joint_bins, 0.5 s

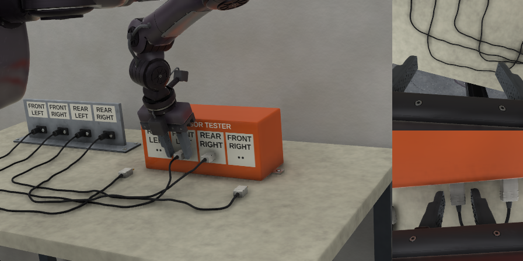R joints 85 35 -109 91 -59 -23 155, 562 -178 60, 34 -7 -94, -21 -98 0, 36. L joints 133 35 -130 96 -74 32 144, 513 223 304, 0 0 -100, 0 -100 0, 110. Torso joints 830. Camera -714 -680 496, 91 32 -27, 31 -95 -10

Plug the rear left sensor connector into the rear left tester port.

136 142 127 150 121 126 135 83 127 128 128 129 129 127 129 255 130
